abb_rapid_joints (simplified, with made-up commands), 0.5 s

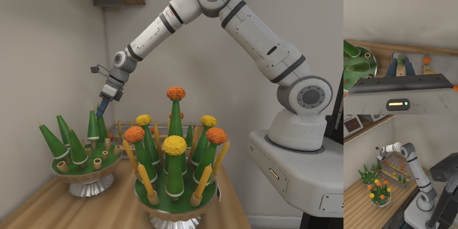R joints 13 39 88 25 28 -43, 753 -119 979, 48 9 -87, 18 -98 0, 21. Torso joints 506. Base. Camera 441 547 1156, 3 -96 -26, -100 -4 0
MoveAbsJ [13.3,38.9,87.7,24.7,28.1,-42.8], v10, fine, tool0;
g_MoveTo 21.3;
Set_torso [506.3];
Set_base [0.0,0.0,0.0];

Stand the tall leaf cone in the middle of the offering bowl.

MoveAbsJ [10.3,26.8,93.9,18.4,32.5,-33.3], v300, fine, tool0;
g_MoveTo 20.1;
